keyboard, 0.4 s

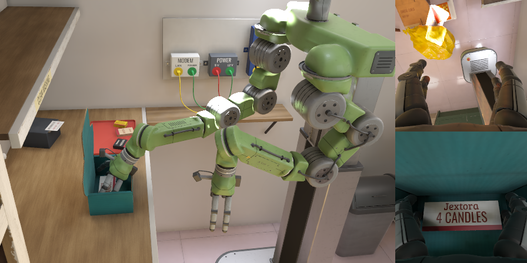R -287 828 1013, -61 79 -9, -15 -1 99, 126, tips 18 -88 137, 18 88 138, -18 88 138, -18 -89 138. L 103 788 882, -5 100 2, 4 -2 100, 126, tips 18 74 147, 18 -74 147, -18 -74 147, -18 74 147. Base. Camera 851, 2 50 86, 100 -5 0

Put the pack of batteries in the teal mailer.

R> d2 r19 index 0 -2 2 middle 0 -3 2 ring 0 3 2
